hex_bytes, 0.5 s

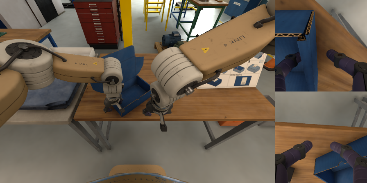R 78 433 245, 2 97 26, -100 2 -2, 30, tips 0 -23 146, 0 23 147. L -137 532 340, -17 97 18, -74 0 -68, 32, tips 0 17 145, 0 -32 146. Base. Head 0 49. Camera 565, 0 75 66, 100 0 0

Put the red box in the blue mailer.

800800800800800800C348008008008008008007AA7FB6C6800800800CE28007FF80E80088C7FE800800800800800
